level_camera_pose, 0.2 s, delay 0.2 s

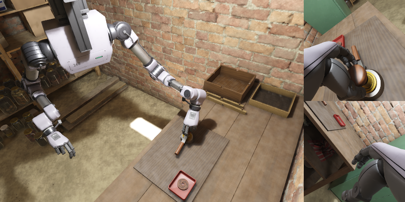R -527 845 555, 10 93 -34, 85 -26 -46, 66, tips 15 6 125, 24 87 125, 5 87 126, -11 40 66, -27 38 59. L 150 882 714, 0 100 1, 46 -1 89, 55, tips 15 -11 125, 24 -82 125, 5 -82 125, -11 -40 66, -27 -37 59. Base. Camera 982, -5 66 75, 100 8 0
R368711389510593466585474454066t500500500i500500500m500500500r500500500l500500500 L538720428500600501546499589055t500500500i500500500m500500500r500500500l500500500 B500500500

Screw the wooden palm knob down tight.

R368711389510593465585474454066t499500500r500500499 L537720428500600500459500591055t500501500m500499500r500499500
